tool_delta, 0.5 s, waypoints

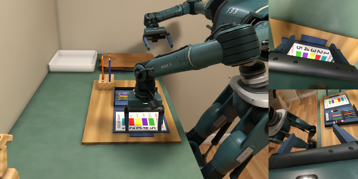R 140 349 1287, 23 46 -86, -97 8 -22, 110. L 46 499 771, 0 100 0, -100 0 -7, 102. Base. Camera 545, 1 42 91, 100 -3 0

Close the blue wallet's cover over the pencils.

R500500500 L497504523 B500500500
